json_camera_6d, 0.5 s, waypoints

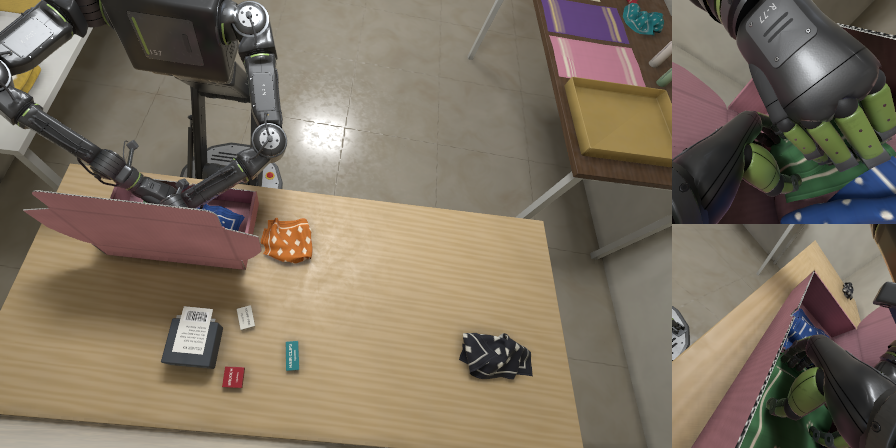R -516 -51 1145, -12 54 83, 99 12 6, 58, tips 15 10 124, 21 84 125, 4 83 125, -13 84 121, -28 85 109. L -528 42 1100, -11 53 84, 99 12 5, 58, tips 15 -10 124, 21 -83 125, 4 -83 125, -13 -84 121, -27 -86 109. Base. Camera 1082, 10 -42 -90
{"right": {"position": [-0.516, -0.051, 1.145], "rotation": [0.065, -0.834, 0.548, 0.991, 0.117, 0.062], "gripper": 0.058, "thumb": [0.015, 0.010, 0.124], "index": [0.021, 0.084, 0.125], "middle": [0.004, 0.083, 0.125], "ring": [-0.013, 0.084, 0.121], "little": [-0.028, 0.085, 0.109]}, "left": {"position": [-0.528, 0.042, 1.100], "rotation": [0.075, -0.841, 0.536, 0.991, 0.120, 0.051], "gripper": 0.058, "thumb": [0.015, -0.010, 0.124], "index": [0.021, -0.083, 0.125], "middle": [0.004, -0.083, 0.125], "ring": [-0.013, -0.084, 0.121], "little": [-0.027, -0.086, 0.109]}, "base": [0.000, 0.000, 0.000]}

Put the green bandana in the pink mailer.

{"right": {"position": [-0.519, -0.051, 1.145], "rotation": [0.064, -0.834, 0.548, 0.991, 0.117, 0.063], "gripper": 0.058, "thumb": [0.015, 0.010, 0.125], "index": [0.022, 0.083, 0.125], "middle": [0.004, 0.084, 0.125], "ring": [-0.013, 0.084, 0.121], "little": [-0.028, 0.085, 0.109]}, "left": {"position": [-0.531, 0.041, 1.100], "rotation": [0.075, -0.841, 0.536, 0.991, 0.120, 0.050], "gripper": 0.058, "thumb": [0.015, -0.010, 0.124], "index": [0.021, -0.084, 0.125], "middle": [0.004, -0.084, 0.125], "ring": [-0.013, -0.083, 0.122], "little": [-0.027, -0.085, 0.110]}, "base": [0.000, 0.000, 0.000]}
